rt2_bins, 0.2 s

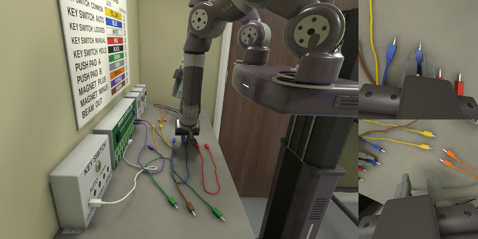R 355 -311 167, 30 24 -92, 57 -82 -3, 31. L 311 -128 19, 1 -57 -82, -100 -4 1, 11. Base. Camera 358 672 419, -2 -93 -36, -100 1 4

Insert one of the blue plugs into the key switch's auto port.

0 128 128 128 128 128 128 171 133 141 153 128 128 143 255 128 128 128
